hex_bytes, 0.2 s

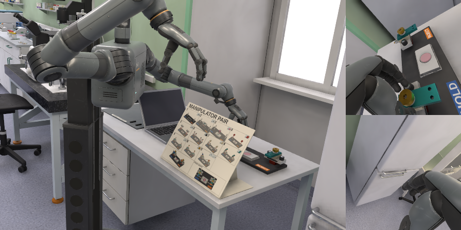R 36 184 963, 0 100 1, 95 0 -31, 96, tips 17 -13 122, 29 106 123, 6 107 125, -18 107 121. L 373 616 1703, -3 100 1, -83 -3 56, 40, tips 17 -19 123, 26 -74 125, 6 -75 125, -13 -41 67. Base. Camera 715, 2 31 95, 100 -7 0

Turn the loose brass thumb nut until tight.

8008008008008008000008008008008008008008008008008008008007FD7F980180580B4B2964800800800800800800800800800800800800800800800
